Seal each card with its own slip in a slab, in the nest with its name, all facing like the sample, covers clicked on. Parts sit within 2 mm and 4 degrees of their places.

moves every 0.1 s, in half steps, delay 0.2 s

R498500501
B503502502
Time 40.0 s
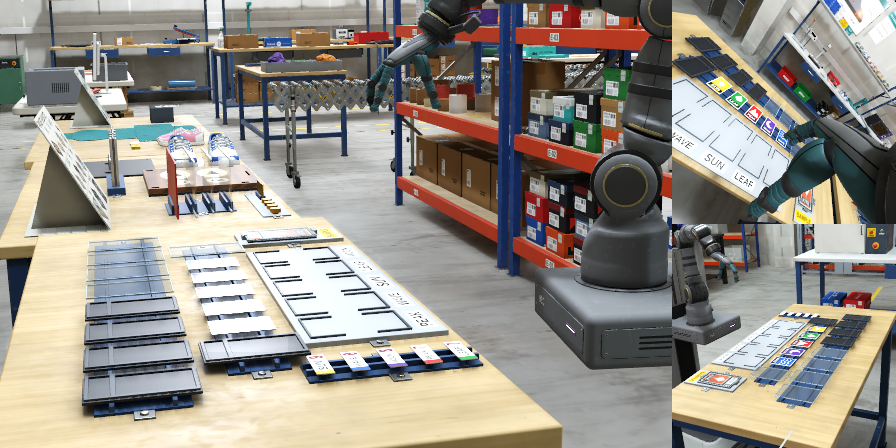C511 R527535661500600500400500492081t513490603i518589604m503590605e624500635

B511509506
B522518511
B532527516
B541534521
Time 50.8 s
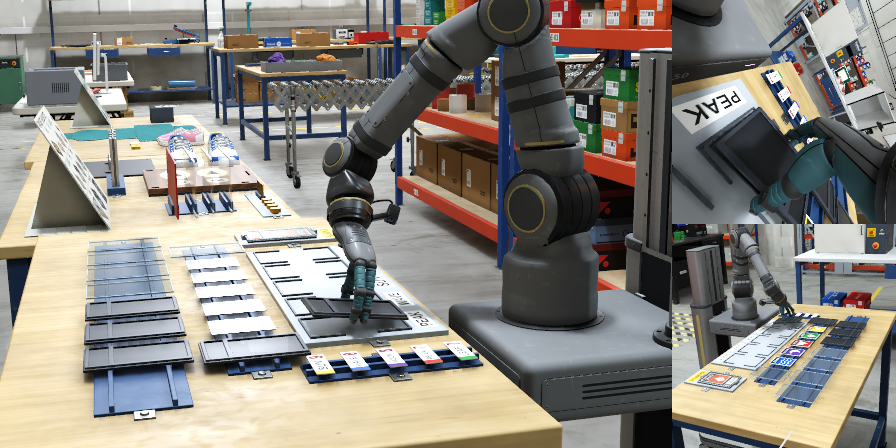C511 R504598590480598494524499403080t513493604i518585605m503586605e560500602

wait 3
R497500500
hold
Rt501505501i499496501m500498500
hold
hold
R500506500503502500500
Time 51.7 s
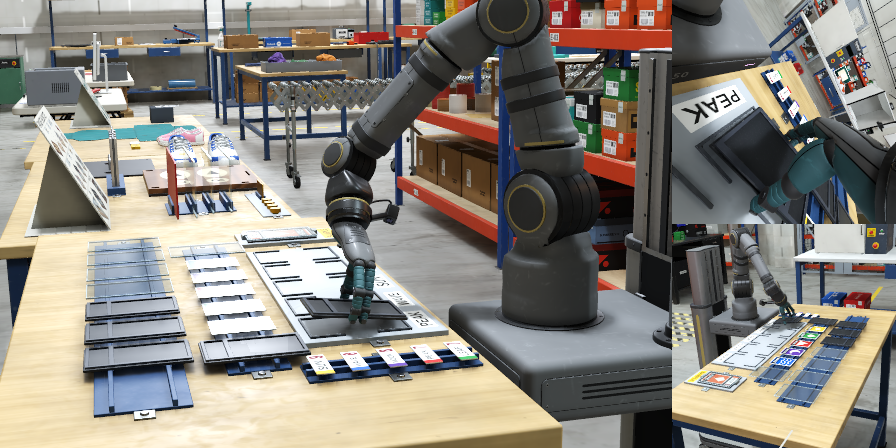C511 R504598590480598494524499403080t513493604i518585605m503585605e560500602

R500514500506502500500
R500516500506502500500
R500514500
R499508498500500500500
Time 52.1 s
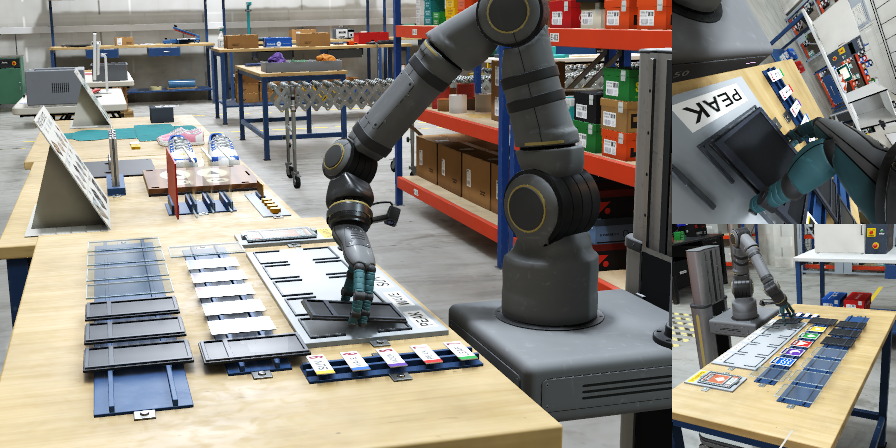C511 R504600590480598496523501403080t513493604i517585605m503585605e560500602

R499506498497500500500
R500502500494500500500
R503502500t499504501i500497501
R503502500496500498500t500501500i500499500m500499500
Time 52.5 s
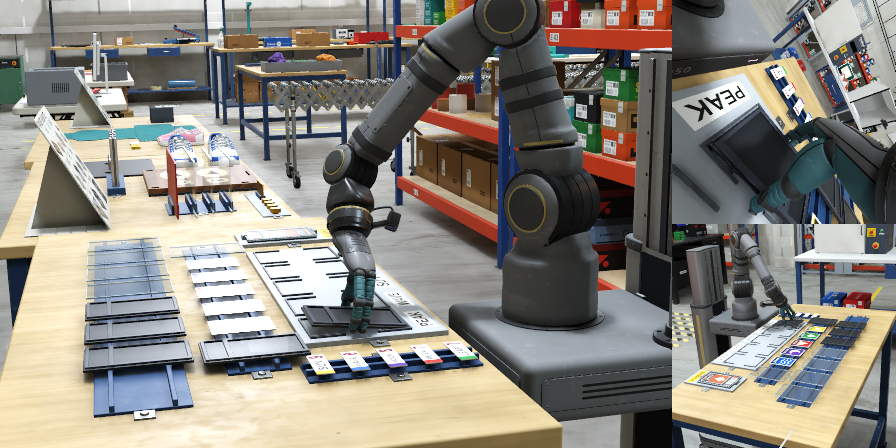C511 R504602590480598496523500403080t513493604i517585605m503585605e559501603

Rt500499500i500501500m500501500
Rm500502500
R498500501t501499500i500502500m500503500
Rt500497499i500503499m500504500
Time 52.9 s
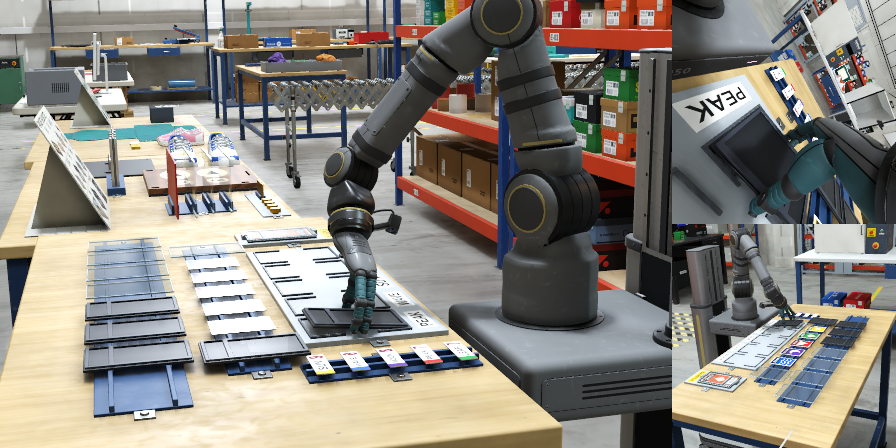C511 R504602590480598493523498403081t513492604i517586605m503586605e558501604

hold
R500500500
hold
hold
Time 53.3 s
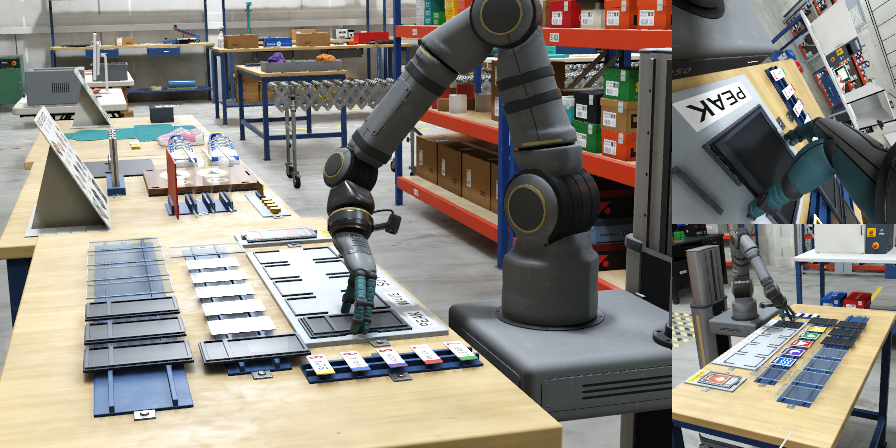C511 R504602590480598493523498403081t513489603i517588604m503590605e558501605

R498492501t500501500
R497482500
R488470492
R476464478500500497500
R453466461502500496500
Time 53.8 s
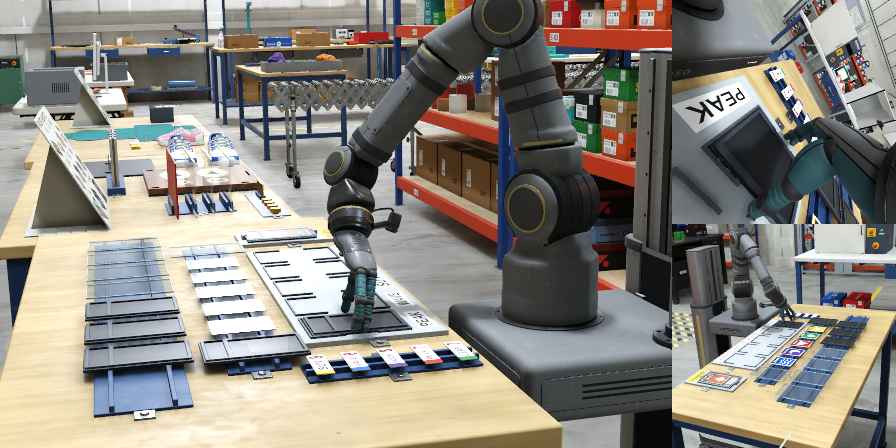C511 R504601590480598493523498403081t513490603i517589604m503590605e559501604

R433474444502500493500
R417484432502500493500
R410492427502500493500
R408498424500500494500
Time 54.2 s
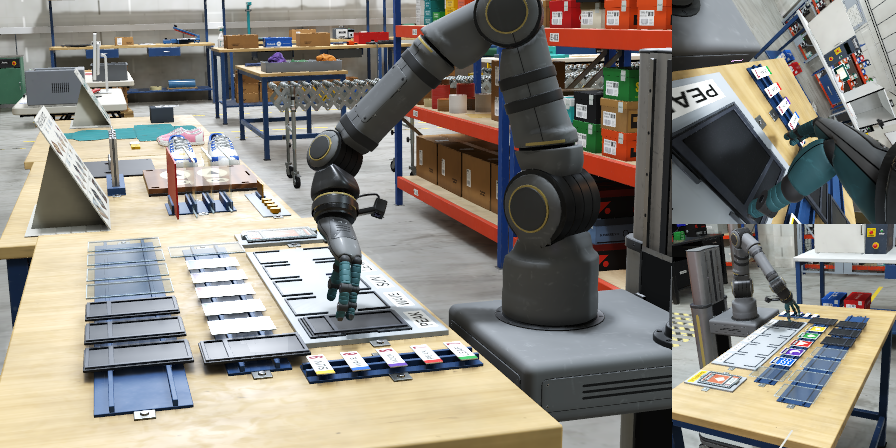C511 R498595584483598495523499403081t513490603i517589604m503590605e558501603

R410504424500500494500
R418510433500500494500
R432516443
R449520459500500497500
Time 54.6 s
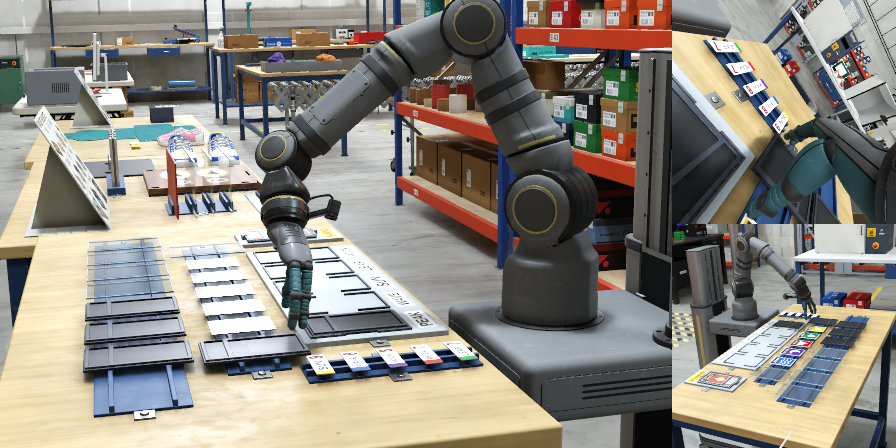C511 R482594571487599496523499403081t513490603i517589604m503590605e545506607

R466522473
R483516486
R493508495500502500500
hold
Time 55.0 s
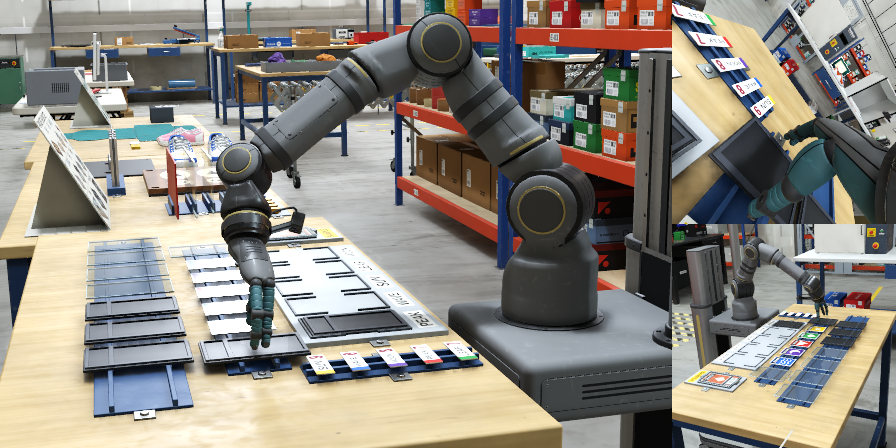C511 R472598563490599496523498403081t513490603i517589604m503590605e534513607

hold
hold
hold
hold
R501498502
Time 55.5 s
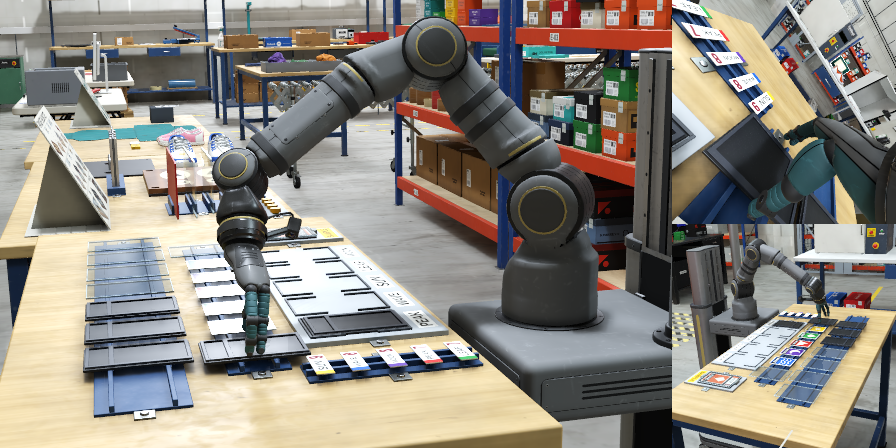C511 R471599562490599496522498403081t513490603i517589604m503590605e533514607

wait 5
R498512501
R497522503500498500500
R496526501
R497518500
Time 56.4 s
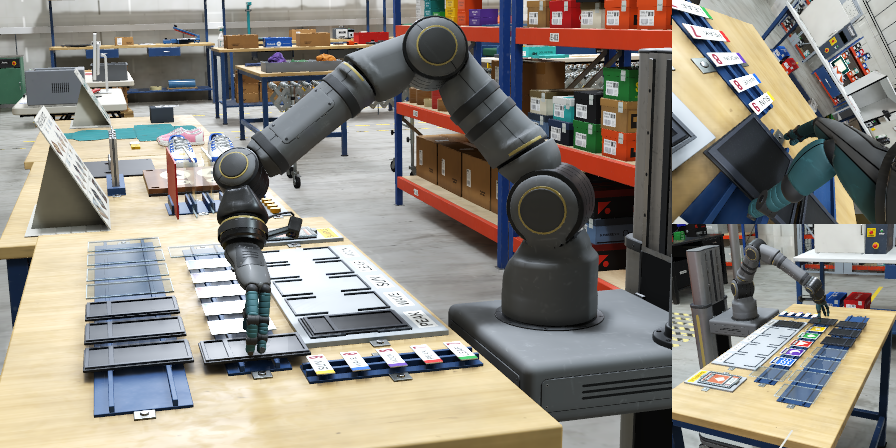C511 R472599562490599496522499403081t513490603i517589604m503590605e533514607

R500510500
hold
hold
Rt500509502i500497501m500497500
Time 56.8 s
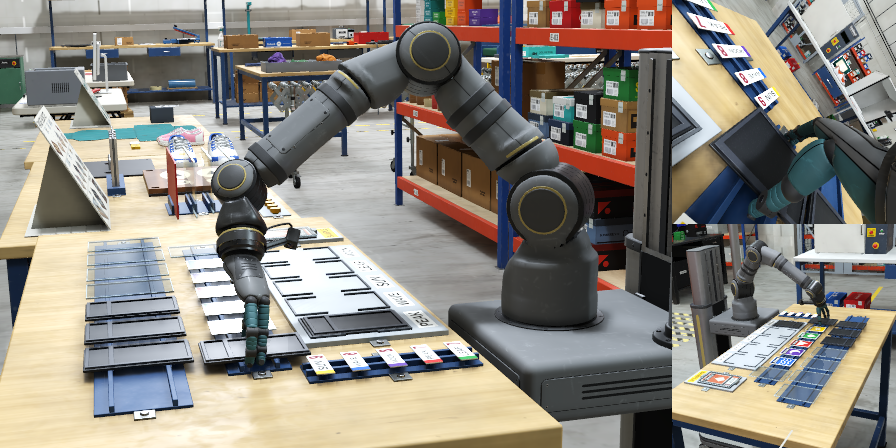C511 R471603562490599496523499403081t513490603i517589604m503590605e531515608

Rt500511502i500495501m500494500
Ri500495501
Rt500502500i501500500m500494500
Rt500506501i500499500m500499500
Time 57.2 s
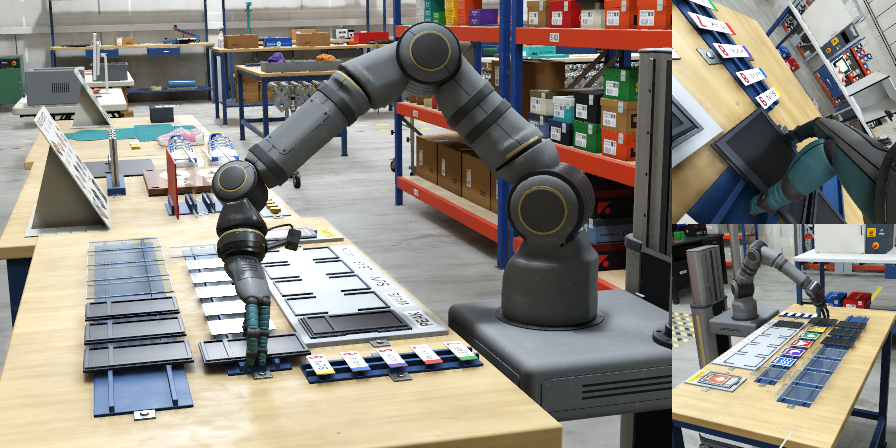C511 R471603562490599496523499403081t513494604i517587605m503587605e531515608

R498500501t500507502i500498501
hold
hold
Rt500507501
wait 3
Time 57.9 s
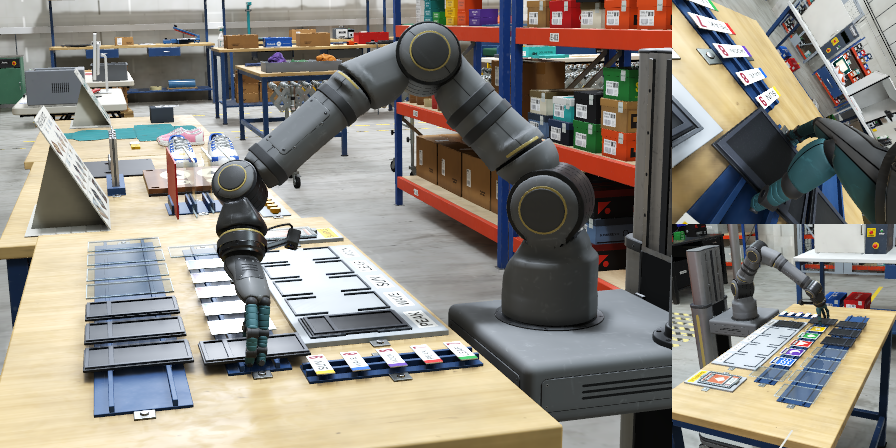C511 R471603562490599496523499403080t513495604i517588605m503587605e531515608

R500492500
R501484502
R506472513
R515466532501500502500t500505501i500496501m500497501
R528464560500500503500
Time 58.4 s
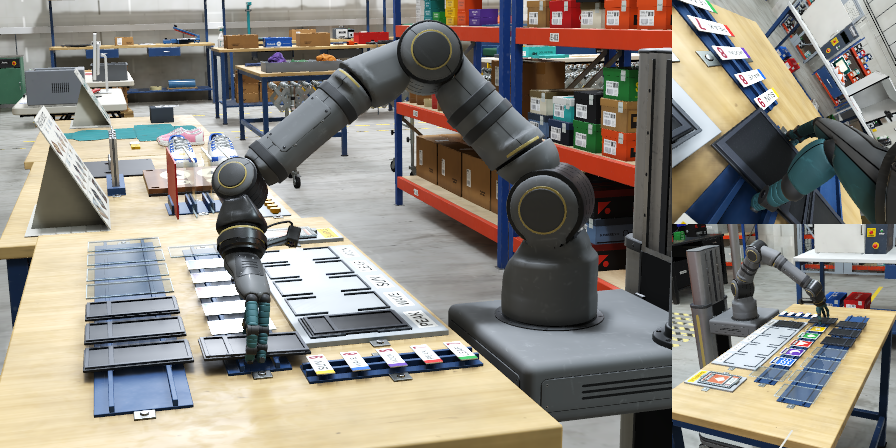C511 R471601562490599496523499403080t513495604i517588605m503587605e531515608

R541470584500500506500
R551478604
R557484615500500506500
R561490622498500504500
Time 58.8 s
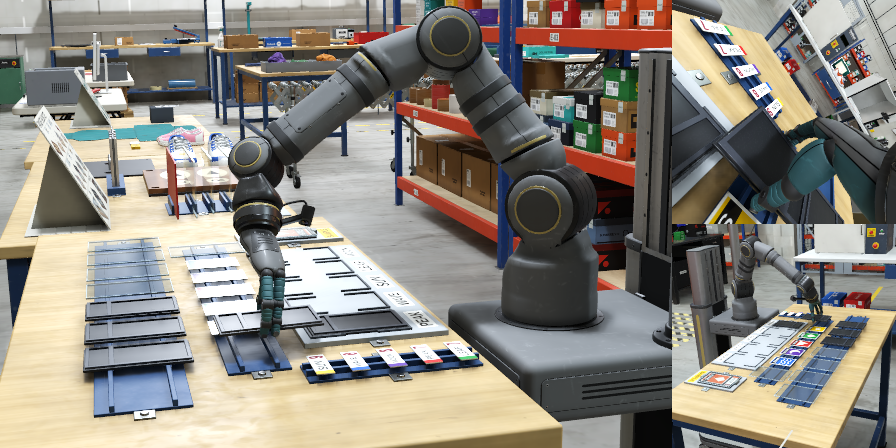C511 R477596573487599496523499403080t513494604i517587605m503586605e538510609

R562496624498500507500
R561502625
R559506621500500506500
R550510607
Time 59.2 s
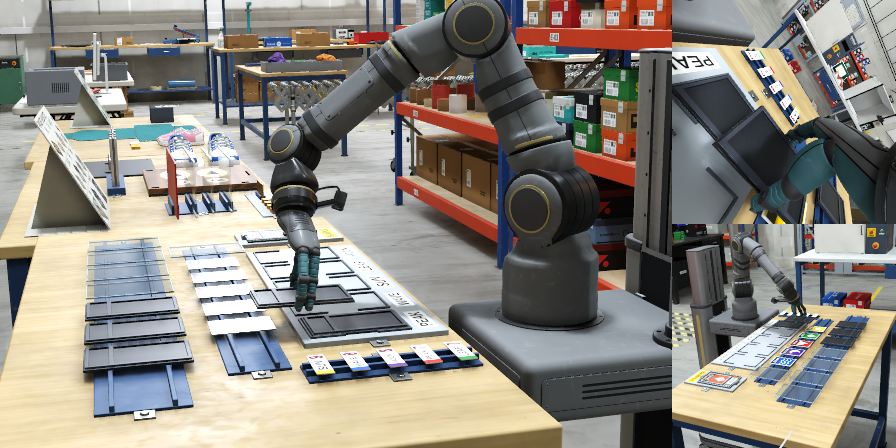C511 R487594594483598495523499403080t513494604i517587605m503586605e549505611

R543514590500500503500
R529520564500500503500
R520520541
R510514521
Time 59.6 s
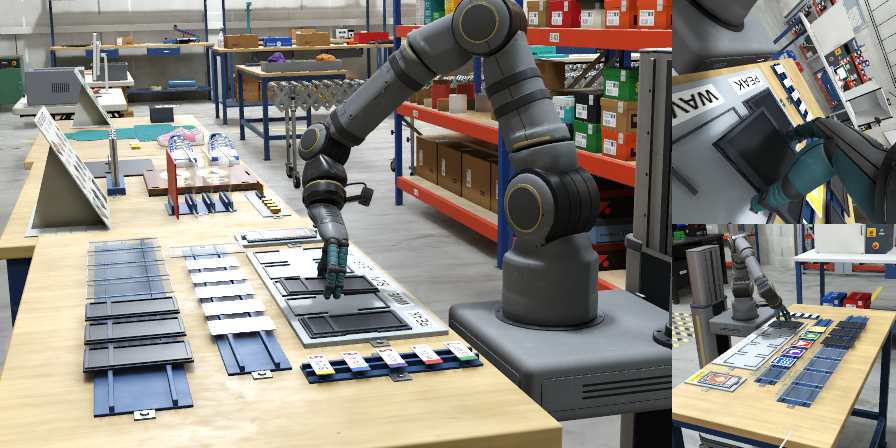C511 R496596612481598494523499403080t513494604i517587605m503586605e554504614

hold
hold
hold
hold
hold
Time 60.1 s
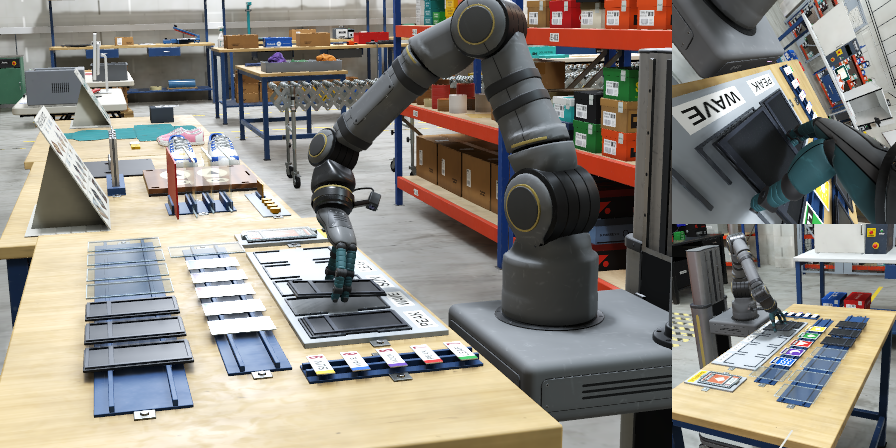C511 R498598616480598494523499403080t513494604i517587605m503586605e554505616

hold
R499500498
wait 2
R498508501502500506500
R501514504505500512500
R503518503
R501514502
R499508498498500501500
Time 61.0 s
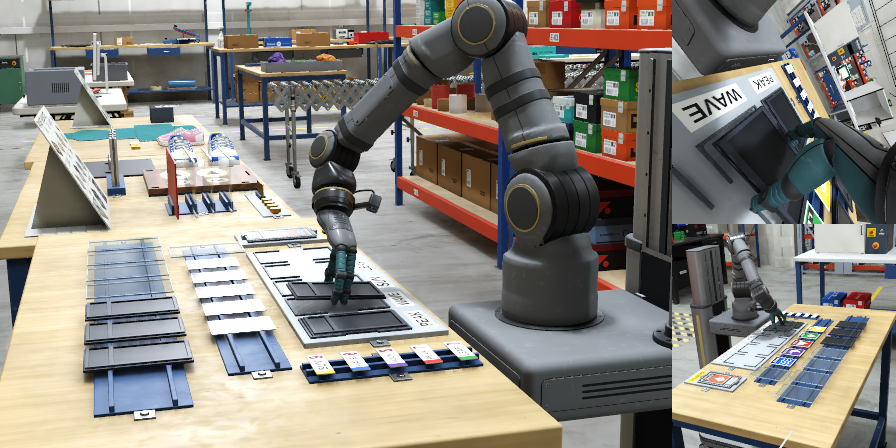C511 R497600616477597495523501403080t513494604i517587605m503586605e554505616

R499506498496498501500
R502504499494498500500
Rt500505501i500498501m500499500
R501502502496500498500t500502500i500499500
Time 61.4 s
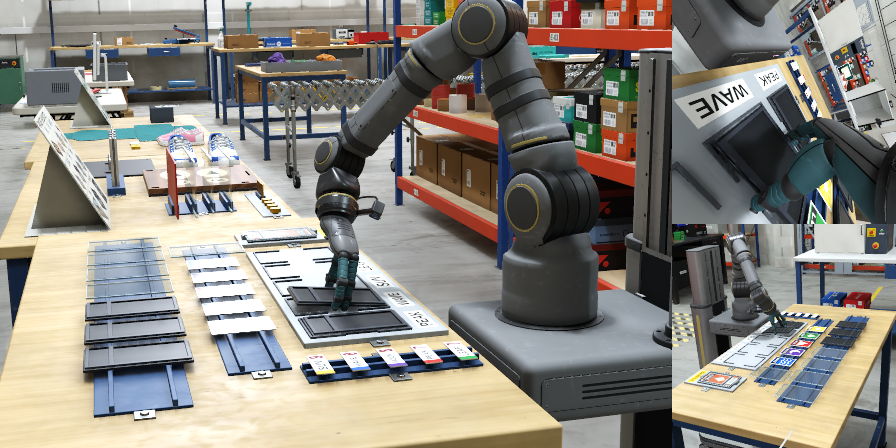C511 R498602616475597495523501403080t513494604i517587605m503586605e554505617

Rt500499500i500501500m500501500
Rt500498500m500501500
R500500500t500498500i500502499m500502500
Rt500496499i500503499m500503500
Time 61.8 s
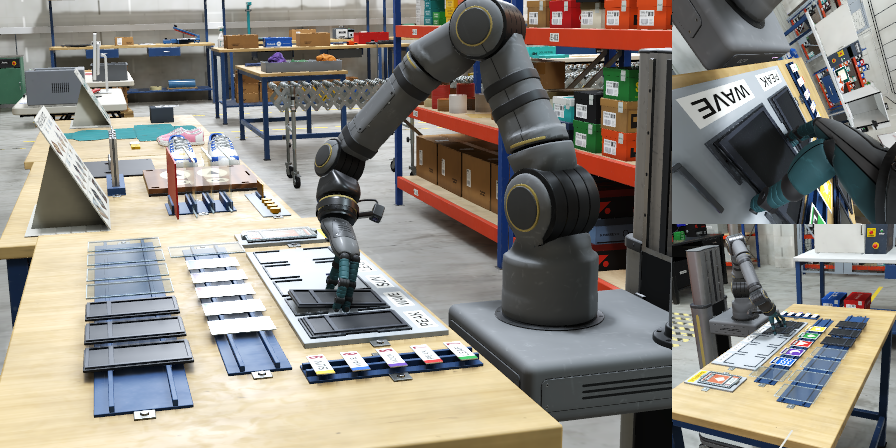C511 R498602616475597492524498403081t513493604i517587605m503586605e554506618

hold
hold
Ri500501500
R500496500
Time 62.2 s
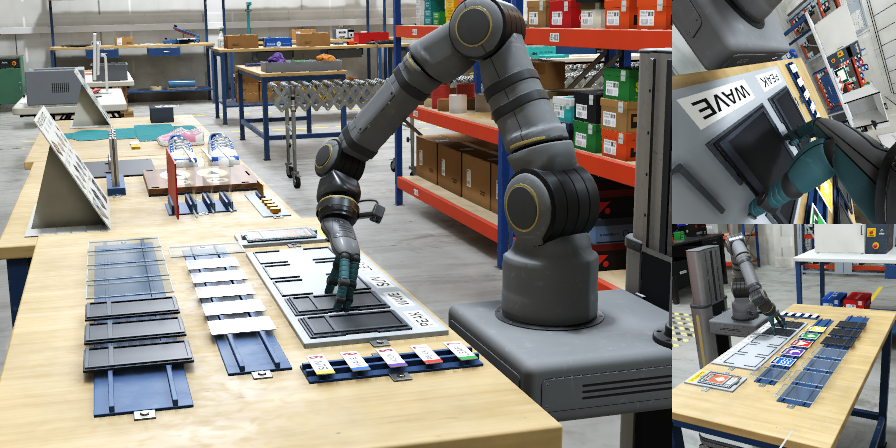C511 R498602616475597492524498403081t513490603i517588604m503589605e554506618

R500486500
R492474494
R476468478502500499500
R455470460502500496500
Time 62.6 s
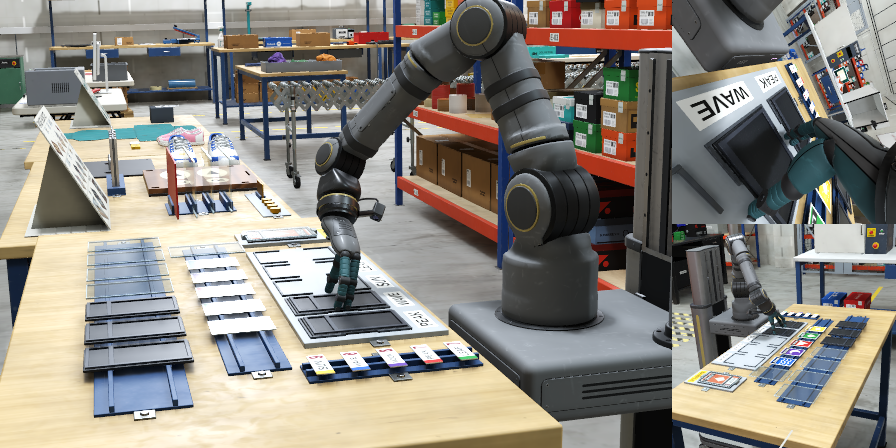C511 R498601616476597492524498403081t513489603i518589604m503590605e554506617

R432476437
R415482423500500494500
R406486412500500494500
R403490409502500493500
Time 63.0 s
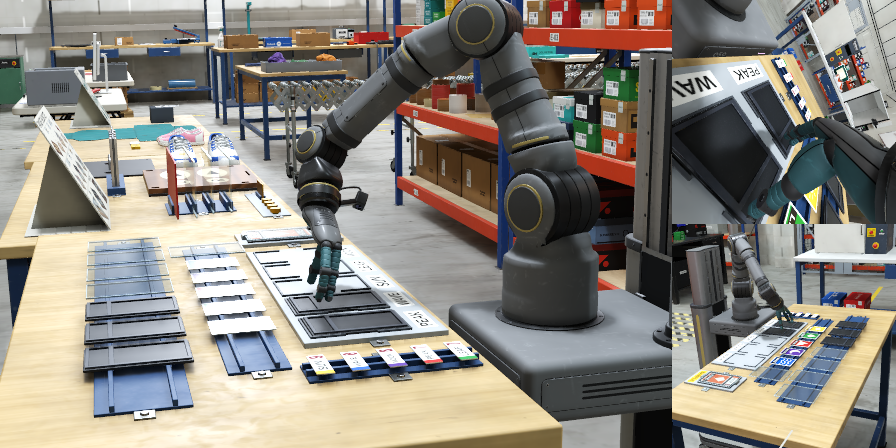C511 R490596609477597493524499403081t513489603i518589604m503590605e553505615

R402494408500500494500
R400496406500500494500
R399498408500500494500
R399500408502502496500
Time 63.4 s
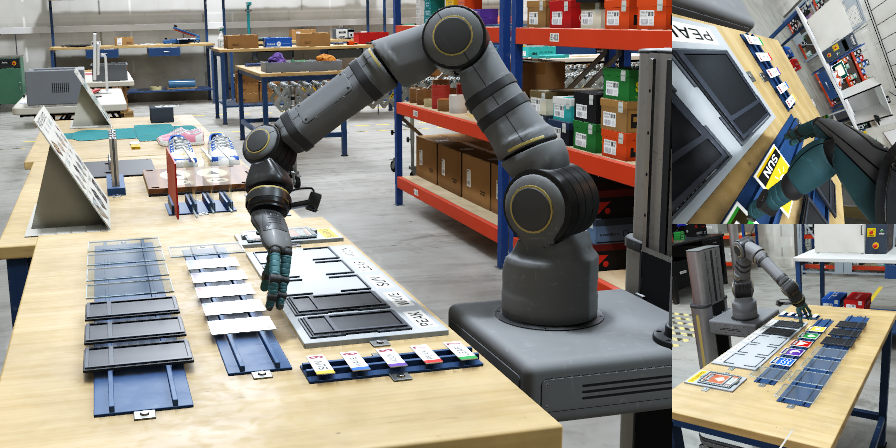C511 R473594593482598494524499403081t513489603i518589604m503590605e542510615

R399502408502502496500
R400504409502502496500
R400506409500500494500
R405510415500500494500
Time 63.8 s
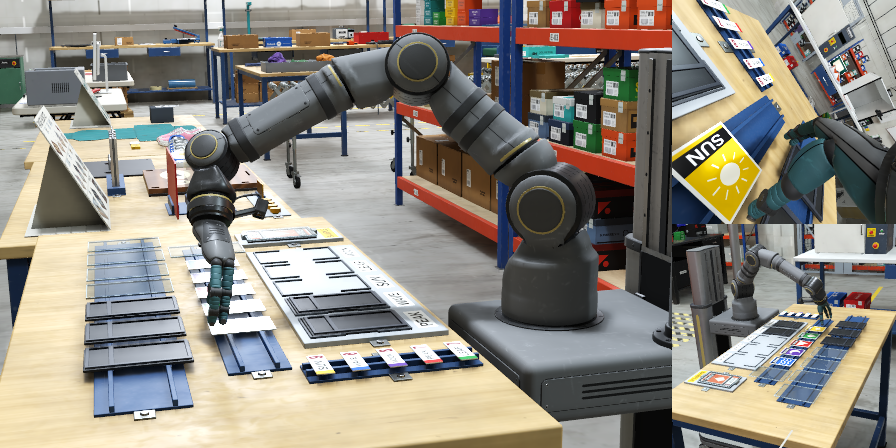C511 R456594577486599495523499403081t513489603i518589604m503590605e528519612

R416514425
R435516440500500497500
R453518458502500499500
R472516474
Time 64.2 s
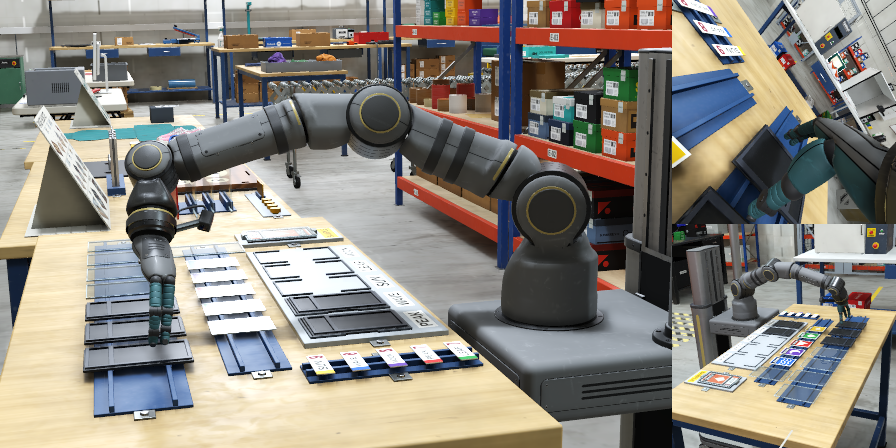C511 R440596562489599496523498403081t513489603i518589604m503590605e514536602

R485512489
hold
hold
hold
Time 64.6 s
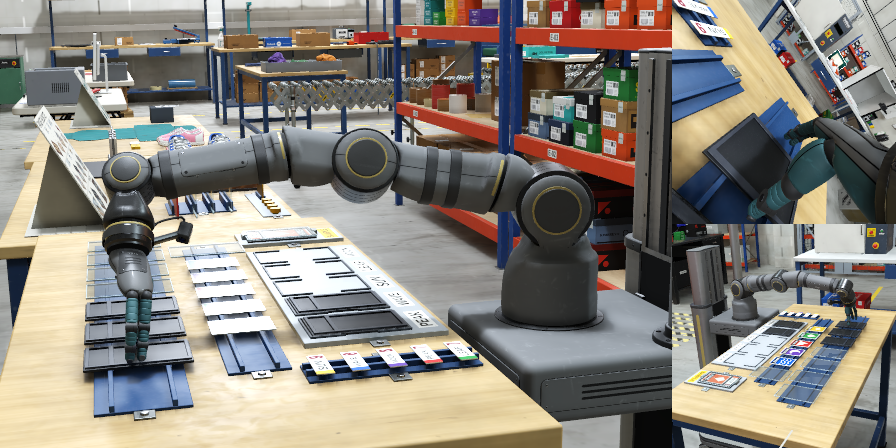C511 R435599557490599496524499403081t513489603i518589604m503590605e508550594

R500498500
hold
hold
R501498502
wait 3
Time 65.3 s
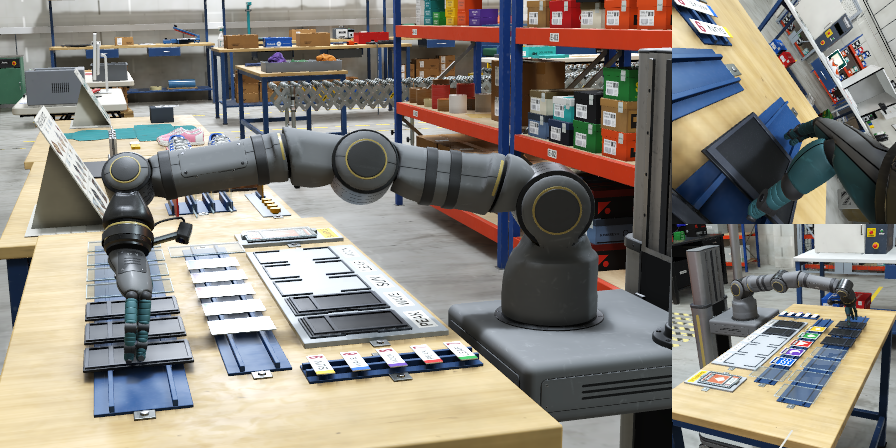C511 R435599557490599496523499403081t513489603i518589604m503590605e508550594

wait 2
R498510501
R498520501500502500500
R498526501
R500520503
